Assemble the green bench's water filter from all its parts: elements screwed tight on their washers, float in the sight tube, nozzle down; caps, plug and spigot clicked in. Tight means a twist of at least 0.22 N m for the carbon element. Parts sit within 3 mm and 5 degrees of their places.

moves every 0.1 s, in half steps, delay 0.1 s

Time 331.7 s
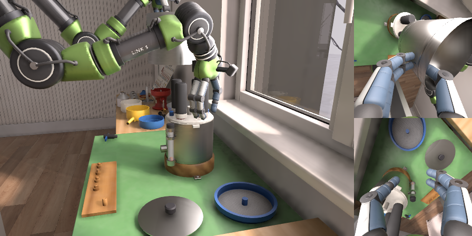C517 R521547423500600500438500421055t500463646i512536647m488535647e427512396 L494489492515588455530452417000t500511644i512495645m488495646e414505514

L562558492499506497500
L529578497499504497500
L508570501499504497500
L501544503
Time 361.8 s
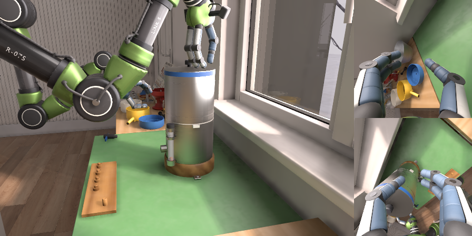C517 R520514427514599509436516425032t500475645i512525646m488524647e453533400 L465563529576547545473585456049t500533645i512467646m488468646e355570497

L440526515554562521500
L442526516553562525500
L442524516554562527500
L442524516551562530500
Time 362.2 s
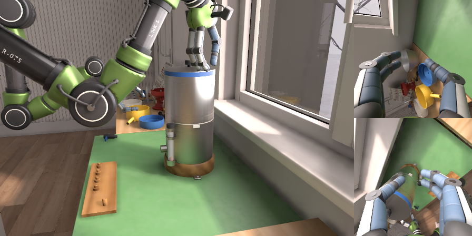C517 R521515423515598510435517426032t500475645i512525646m488524647e452534398 L457567531583545532456589490049t500533645i512467646m488468646e346569494

L442524516550562532500
L444522514549560536500
L444522514547560540500
L444522514544560543500
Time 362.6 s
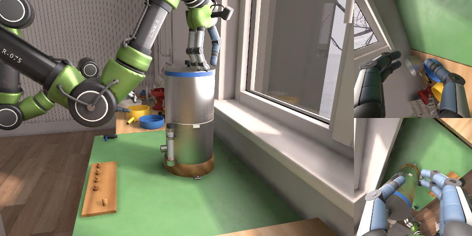C517 R521515423515598510435517426032t500475645i512524646m488524647e452534398 L448571533583553516445577532049t500533645i512467646m488468646e340567490

L446522515542558544500
L447520513540558548500
L447520513540556550500
L447520513538556554500
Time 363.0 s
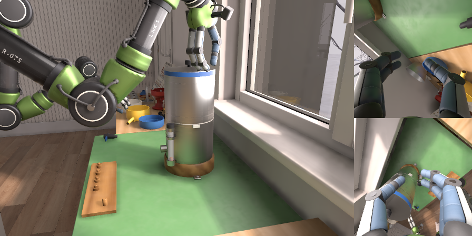C517 R521515424515598510435517426032t500475645i512524646m488524647e452534398 L439575535572569505446552566049t500533645i512467646m488468646e340567488

L449522514536556555500
L449522512533554558500
L449522512532552560500
L450520510529550561500
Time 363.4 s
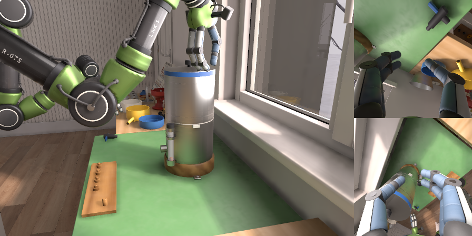C517 R521515424515598510435517426032t500475645i512525646m488524647e452534398 L430579538545589502462518591049t500533645i512467646m488468646e342568490

L452520511527548562500
L458518511522542559500
L463516508518536551500
L473514505514526539500
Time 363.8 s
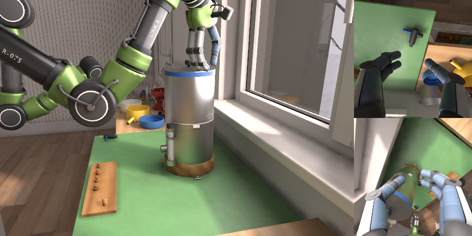C517 R521515424515598510435517426032t500475645i512524646m488524647e452534398 L422583539518598506482497598049t500533645i512467646m488468646e344568492

L480508503510518527500
L487504502505510515500
L493502502504506508500
L496500501501502503500
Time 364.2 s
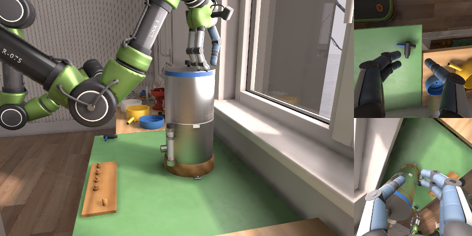C517 R521515424515598510435517426032t500475645i512524646m488524647e452534398 L418584540500599512496488599049t500533645i512467646m488468646e344568493

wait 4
R497498501
hold
hold
R497502501 L500504500
R497516501e502516501 L500516500e504518501
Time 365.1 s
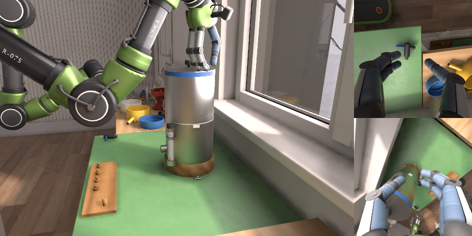C517 R521515424515598510435517426032t500475645i512524646m488524647e452534399 L418585540500599512497488599049t500533645i512467646m488468646e344568493

R498534499e502534501 L498536499e502536501
R498554499e500552500 L498554499e500552500
R498562499e498560499 L498564499e498556499
R498564499e496560499 L498564499e498556499
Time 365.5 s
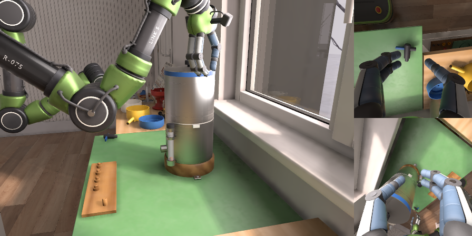C517 R521520424515598510435517426032t500475645i512524646m488524647e452538399 L418589540500599512497488599049t500533645i512467646m488468646e344573493

R498554499e500556500 L498556499e502556501
R498538499e506542500 L498538499e508552503
hold
hold
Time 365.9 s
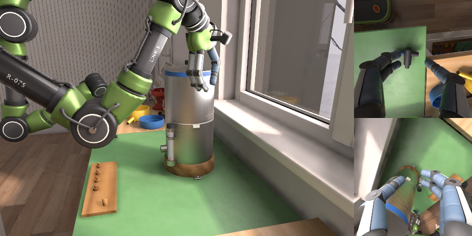C517 R521529424515598510435517426032t500475645i512525646m488524647e452548399 L418599540500599512497488599049t500533645i512467646m488468646e344581493

hold
hold
L498518499
L498534499500502500500
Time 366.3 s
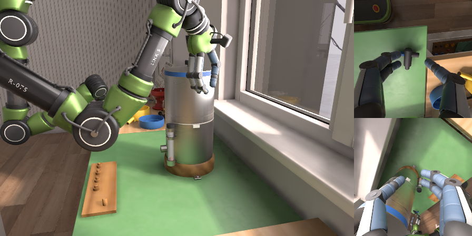C517 R521530424515598510435517426032t500475645i512525646m488524647e453549399 L418600540500599512497488599049t500533645i512467646m488468646e344583493

L500546500
L500546500
L498532499500502500500
L498518499
